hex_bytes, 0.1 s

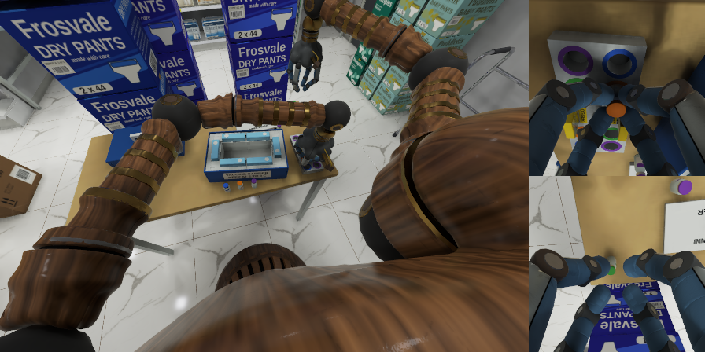R 163 487 758, 0 100 0, -83 0 56, 27, tips 0 -24 179, 23 0 179, 0 23 179, -24 0 179. L 182 620 455, -5 97 22, -49 16 -86, 16, tips 0 17 179, 17 -1 179, 0 -19 179, -18 0 179. Base. Camera 676, 0 87 50, 100 0 0

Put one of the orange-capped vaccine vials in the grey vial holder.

800800800800800800DC880080080080080080080080080080080080080280381380A7FA7FFFE2800800800800800800800800800800800800800800800
